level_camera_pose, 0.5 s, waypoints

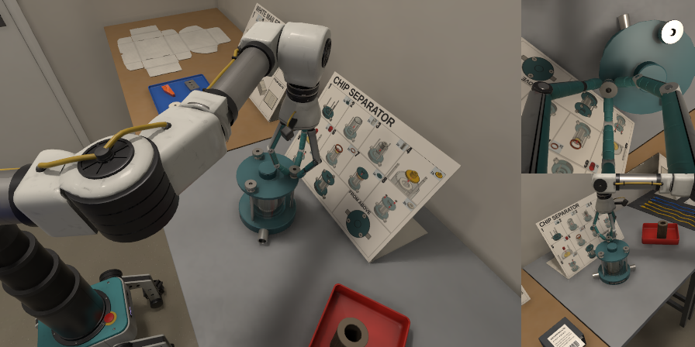R 74 532 526, 0 100 0, -61 0 79, 22, tips 0 -16 198, 16 8 199, -15 9 199. Base. Camera 705, -1 72 70, 100 1 0
R518633381500600500439500579022t500500500i500500500m500500500 B500500500

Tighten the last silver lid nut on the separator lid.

R519633382500600500567500574007t500517494i475488490m522487490
